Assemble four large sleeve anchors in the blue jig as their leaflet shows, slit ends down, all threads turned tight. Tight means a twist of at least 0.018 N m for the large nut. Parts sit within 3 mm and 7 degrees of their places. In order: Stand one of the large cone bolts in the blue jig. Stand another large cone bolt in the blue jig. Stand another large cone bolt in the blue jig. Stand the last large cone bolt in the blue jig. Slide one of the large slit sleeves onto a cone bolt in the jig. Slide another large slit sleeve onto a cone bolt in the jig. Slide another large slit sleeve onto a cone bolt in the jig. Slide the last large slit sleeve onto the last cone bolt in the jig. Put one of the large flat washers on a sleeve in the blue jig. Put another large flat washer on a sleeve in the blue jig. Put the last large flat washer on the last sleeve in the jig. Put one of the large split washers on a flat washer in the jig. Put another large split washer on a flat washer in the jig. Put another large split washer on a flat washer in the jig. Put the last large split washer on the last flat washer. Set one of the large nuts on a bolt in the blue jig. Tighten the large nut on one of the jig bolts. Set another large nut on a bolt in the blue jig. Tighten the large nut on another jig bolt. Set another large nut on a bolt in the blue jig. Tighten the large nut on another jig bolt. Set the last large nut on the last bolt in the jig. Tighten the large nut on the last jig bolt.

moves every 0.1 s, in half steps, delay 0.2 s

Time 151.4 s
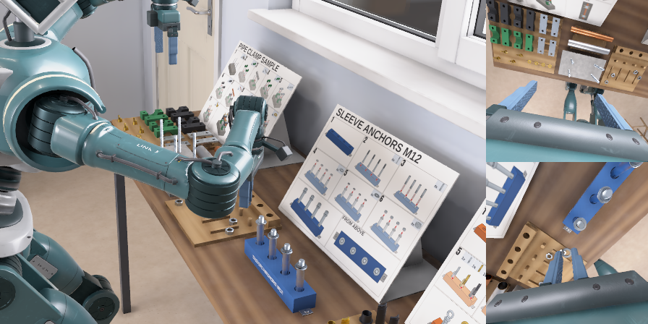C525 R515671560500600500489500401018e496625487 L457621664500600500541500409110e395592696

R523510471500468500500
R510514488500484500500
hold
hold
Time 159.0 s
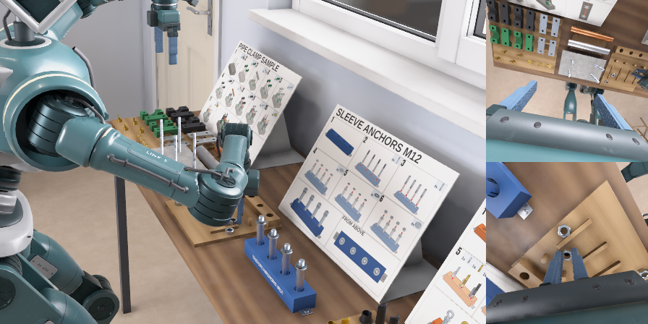C525 R505695583500600500400500503018e497640507 L457621664500600500541500409110e395592696

R521418459502438502500
R529426438500434502500
R538438422500432502500
R543450413500432502500
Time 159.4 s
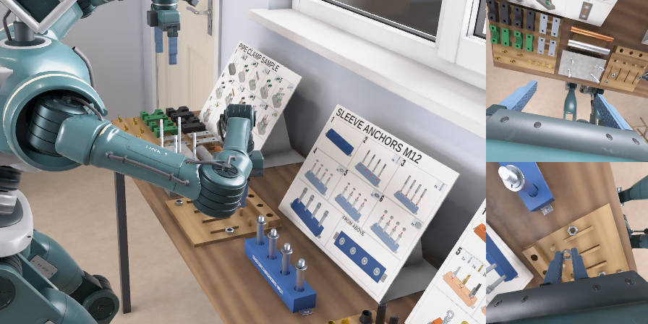C525 R508680577500600501405500469018e499631500 L457621664500600500541500409110e395592696

R544464408500430502500
R547472406500430500500
R547480404500430500500
R547484404500430500500
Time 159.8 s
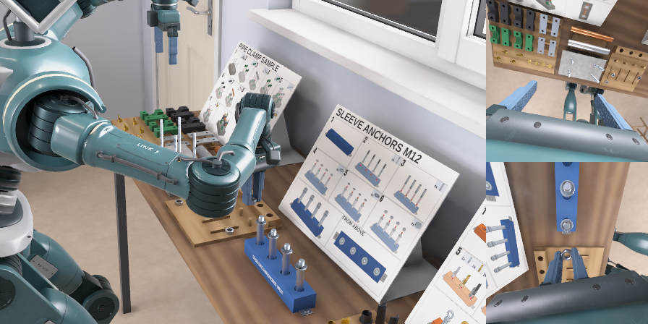C525 R517670559500600501431500427018e495625485 L457621664500600500541500409110e395592696

R549490403500430500500
R549494403500432500500
R549500401500430500500
R547504402500430500500
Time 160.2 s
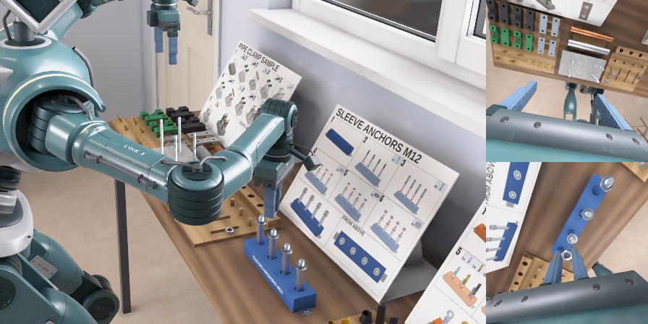C525 R528668539500600500474500403018e488621473 L457621664500600500541500409110e395592696

R544510406500434500500
R540514417500442500500
R528516442500456498500
R516514466500472498500
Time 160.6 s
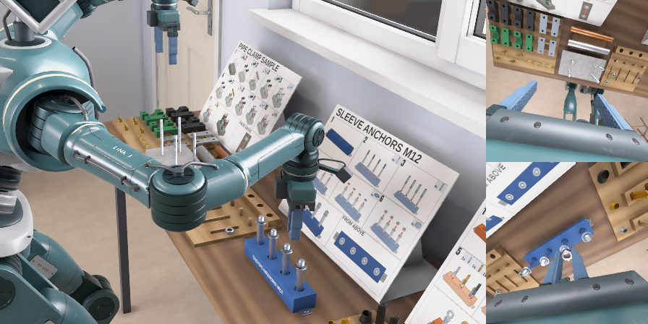C525 R538669519499600500522500402018e483620466 L457621664500600500541500409110e395592696

R508508486500486498500
R503504495
hold
hold
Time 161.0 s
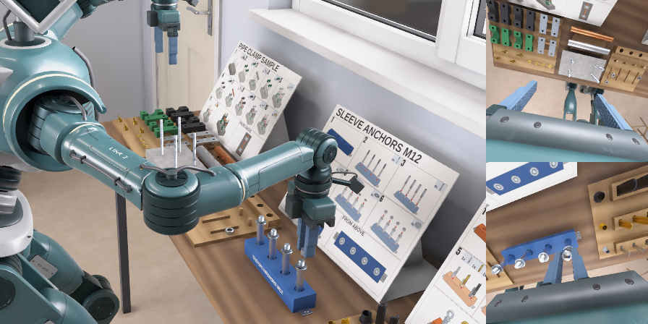C525 R541671513500600500539500408018e482620465 L457621664500600500541500409110e395592696

hold
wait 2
R491504498
R485508495
R489512494
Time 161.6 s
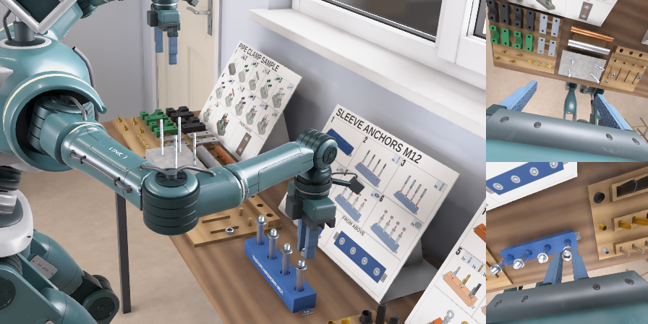C525 R541672513500600500539500408018e482620465 L457621664500600500541500409110e395592696

R495510497
R500508500
R500506500
hold
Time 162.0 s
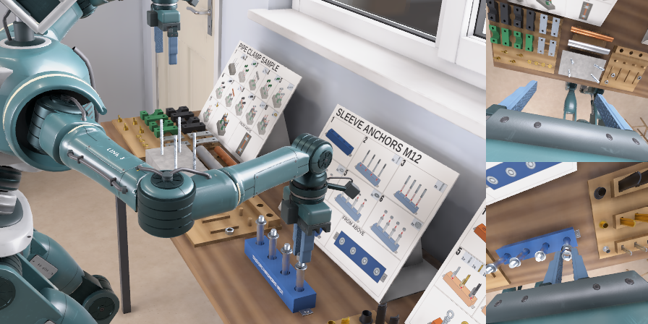C525 R539674512500600500539500408018e480620464 L457621664500600500541500409110e395592696

hold
hold
R500500500498548502500
R500500500498596502500
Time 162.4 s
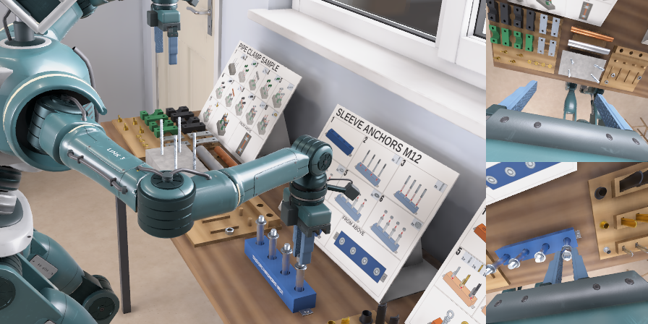C525 R539674512501600500539500408018e480620463 L457621664500600500541500409110e395592696

R498500500498618500500
R498500500498620500500e500498500
R500500500498622500500
R500500502500622500500
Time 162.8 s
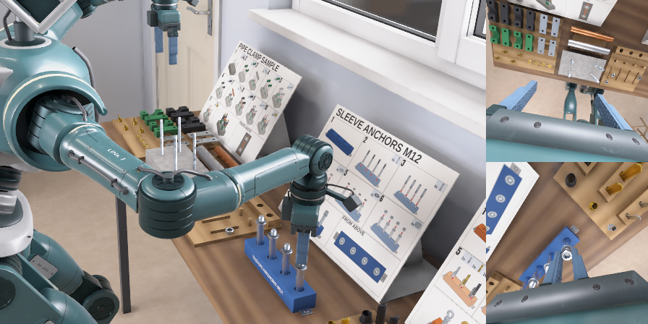C525 R539674512500600500464500407018e481621464 L457621664500600500541500409110e395592696

R500500502500622500500
R500500502500622500500
R500500502500622500500
R500500502498620500500
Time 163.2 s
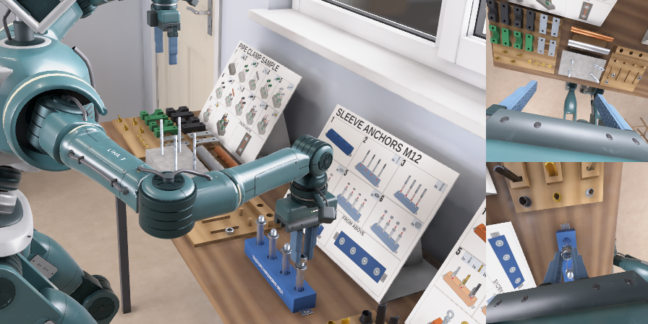C525 R539674512500600500405500468018e481621464 L457621664500600500541500409110e395592696

R500500500500620500500e500492498
R500500500500622500500
R500500500500622500500
R500500500498620500500
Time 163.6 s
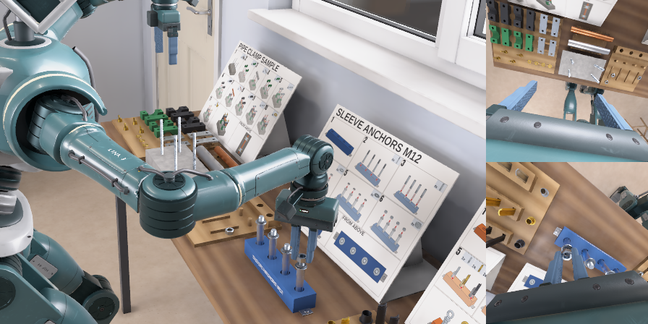C525 R539674512500600500415500552018e481621464 L457621664500600500541500409110e395592696

R500500500500622500500
R500500500500620500500
R500500500500622500500
R500500500500622500500
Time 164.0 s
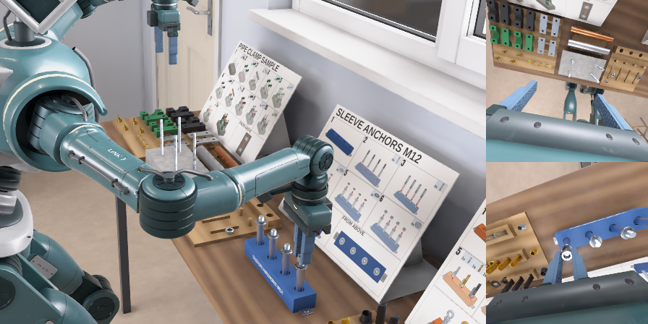C525 R539674512500600500484500599018e481621464 L457621664500600500541500409110e395592696

R500500500500622500500
R500500500500620500500
R500500500500620500500
R500500500498620500500
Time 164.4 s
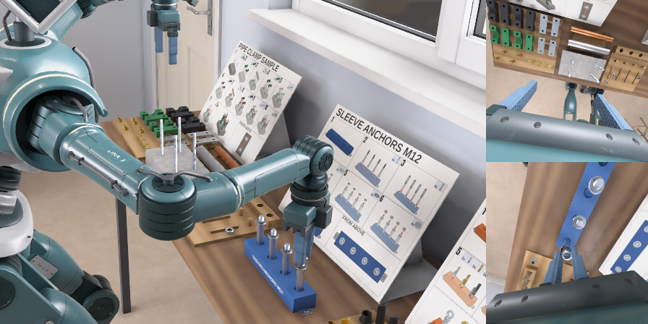C525 R539674512500600500566500575018e481622464 L457621664500600500541500409110e395592696

R500500500498622500500
R500500498500622500500e500494498
R498500498500622500500
R498500500500614500500
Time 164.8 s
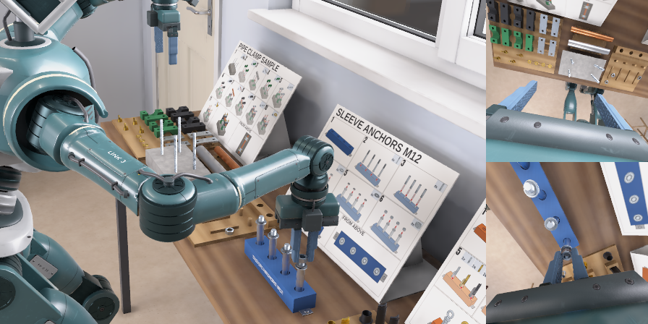C525 R539675512500600500600500498018e481622464 L457621664500600500541500409110e395592696

R500500500498574500500
R500500500
R500500500500504500500
hold
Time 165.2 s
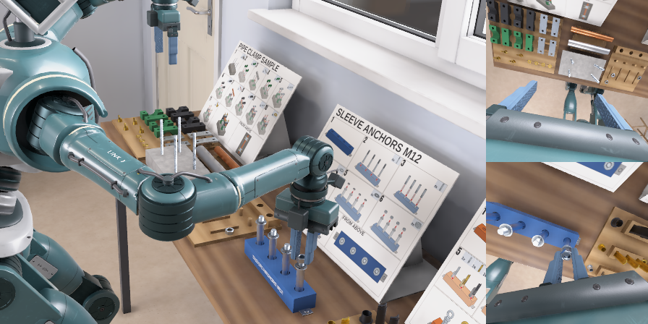C525 R539675512500600500585500447018e481622464 L457621664500600500541500409110e395592696

R500500500500502500510
R500500500500500500508
R500500500500500500500
hold
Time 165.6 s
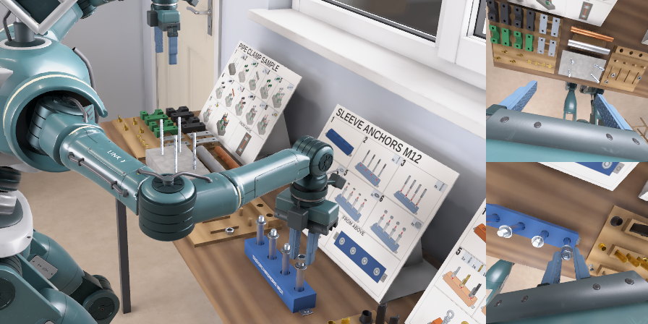C525 R539675512500600500584500446028e481622464 L457621664500600500541500409110e395592696

R500500500500492500500
R500500500500452500500
R500500502500406500500
R500500502502384500500
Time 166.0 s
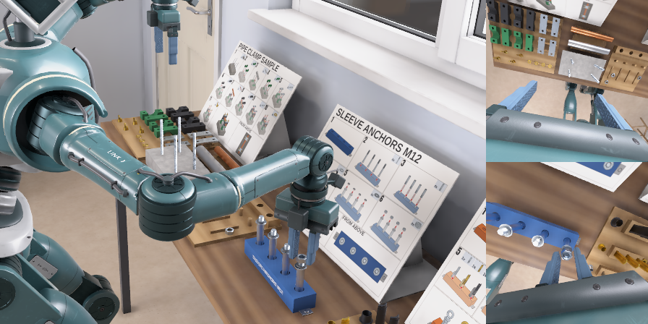C525 R539675512500600500591500458026e481622464 L457621664500600500541500409110e395592696

R500500500502380500500
R500500500500378500500
R500500500500378500500
R500500500500378500500
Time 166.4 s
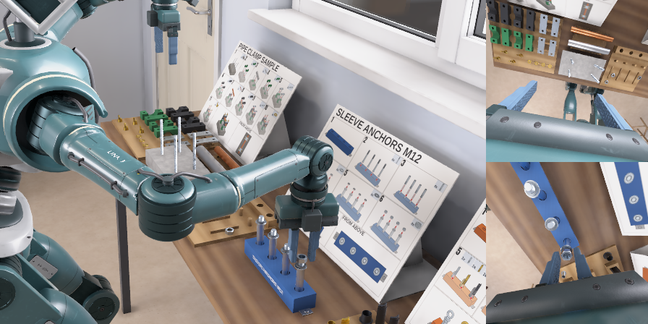C525 R539675512500600500592500540026e481622464 L457621664500600500541500409110e395592696

R500500500500380500500
R500500500500378500500e500494500
R500500500502378502500
R500498500502378502500
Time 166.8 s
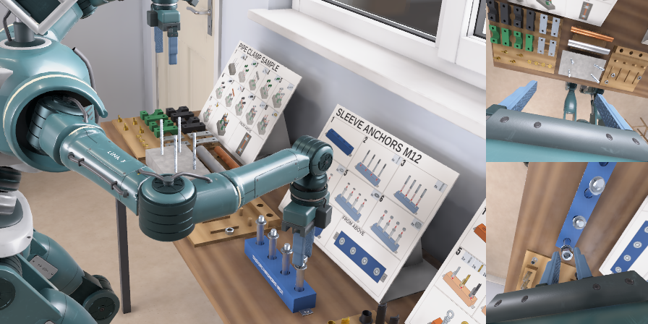C525 R539675512500600500528500596026e481622464 L457621664500600500541500409110e395592696

R500500500502380500500
R500500500500378500500
R500500500500378500500
R500500500502378500500
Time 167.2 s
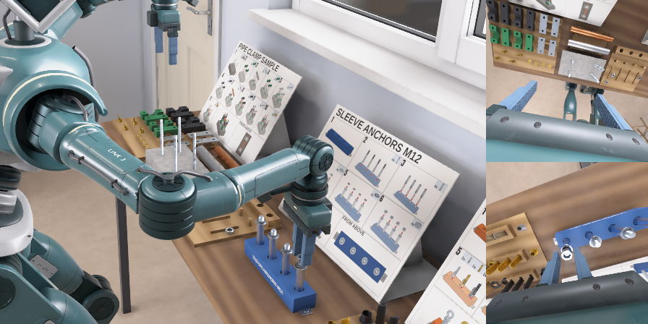C525 R539674512500600500444500583026e481622464 L457621664500600500541500409110e394591696

R500498500502380500500
R500500500500380500500
R500500500500378500500e502492500
R500500500500378502500
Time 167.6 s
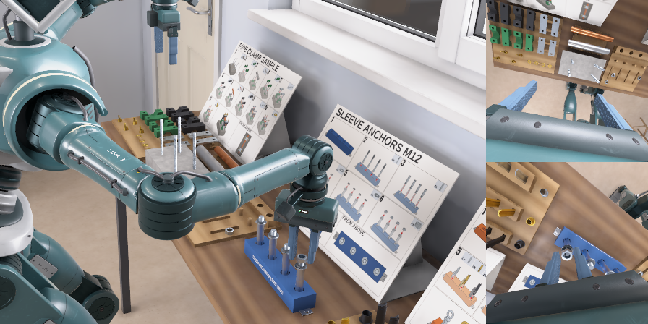C525 R539674512500600500401500511026e481622464 L457621664500600500541500409110e394591696

R500498500502380502500
R500500500502378500500
R500500500502378500500
R500500500500378500500
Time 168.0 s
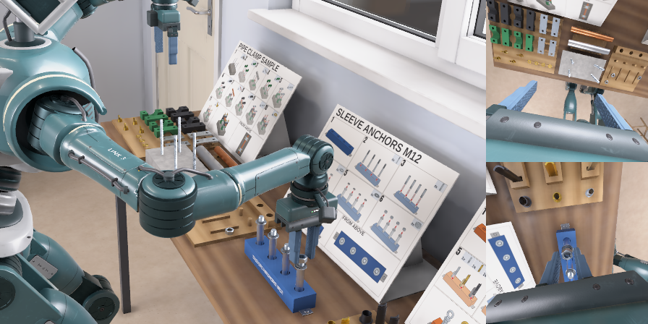C525 R539674512500600500428500431026e481621464 L457621664500600500541500409110e395592696

R500500500500388500500
R500500500500428500500
R500500500500470500500
R500500500
